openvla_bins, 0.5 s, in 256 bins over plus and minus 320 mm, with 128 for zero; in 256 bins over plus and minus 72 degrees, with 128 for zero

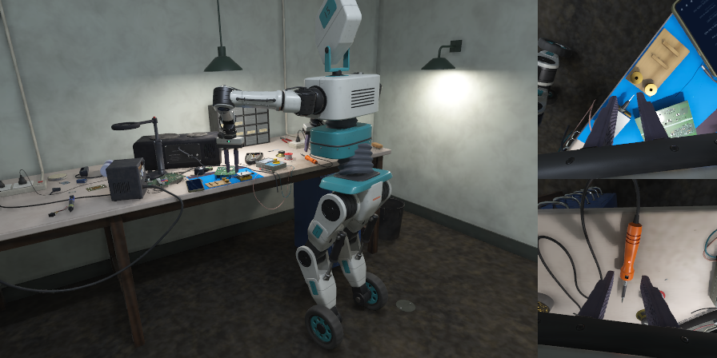R 242 -176 2070, -10 77 63, -94 15 -32, 46. L -181 -44 1774, 4 95 32, -97 -4 24, 33. Base. Camera 566, -4 -95 -31

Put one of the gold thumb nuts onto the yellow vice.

128 128 128 128 128 128 92 118 133 121 126 95 117 65 128 128 128
